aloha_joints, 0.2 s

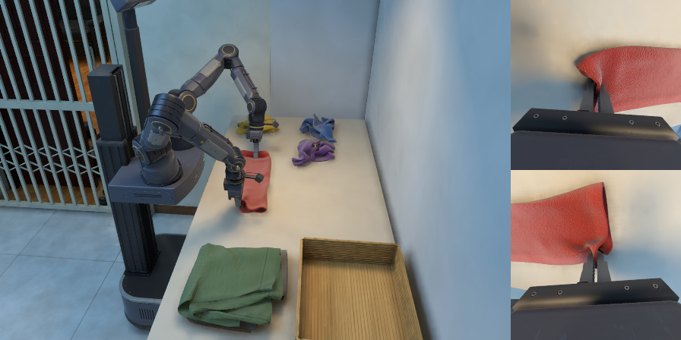R joints 40 34 34 122 -43 36 25, 369 -218 36, 0 25 -97, 1 -97 -25, 4. L joints 48 52 53 118 -67 48 48, 393 177 15, 0 -27 -96, 0 -96 27, 7. Torso joints 484. Base. Camera 589 -1512 973, -10 85 -52, 99 11 -1
[0.846, 0.900, 0.926, 2.062, -1.161, 0.835, 0.832, 0.07, 0.703, 0.588, 0.588, 2.128, -0.751, 0.625, 0.437, 0.04, 0.484, 0.000, 0.000, 0.000]

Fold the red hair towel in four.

[0.842, 0.909, 0.918, 2.062, -1.170, 0.827, 0.837, 0.04, 0.828, 0.649, 0.651, 2.092, -0.672, 0.617, 0.291, 0.06, 0.484, 0.000, 0.000, 0.000]
